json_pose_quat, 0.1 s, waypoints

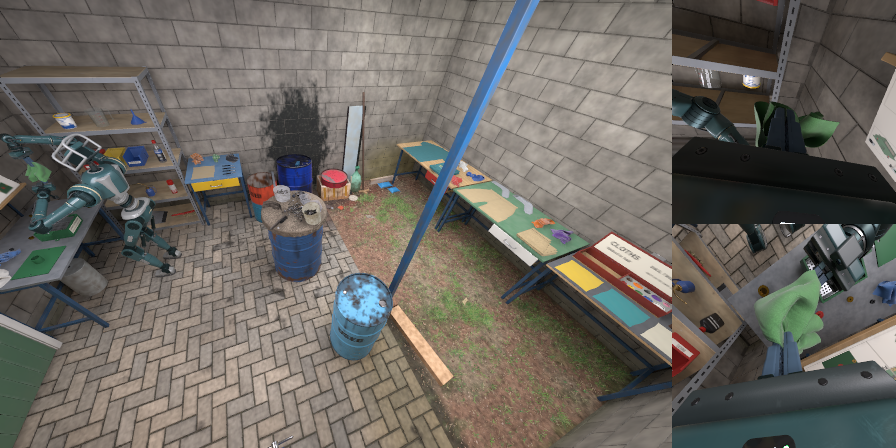R 472 -80 498, 0 0 -100, 17 99 0, 2. L 446 -40 387, 34 -91 24, 94 35 0, 2. Base. Camera -1476 1937 1540, -19 -70 -69, -98 20 7
{"right": {"position": [0.472, -0.080, 0.498], "rotation": [0.000, -0.084, -0.996, -0.001], "gripper": 0.002}, "left": {"position": [0.446, -0.040, 0.387], "rotation": [0.646, 0.353, 0.508, -0.448], "gripper": 0.002}, "base": [0.000, 0.000, 0.000]}

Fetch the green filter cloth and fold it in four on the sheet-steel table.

{"right": {"position": [0.474, -0.096, 0.493], "gripper": 0.000}, "left": {"position": [0.448, -0.041, 0.399], "rotation": [0.595, 0.393, 0.566, -0.413], "gripper": 0.000}}
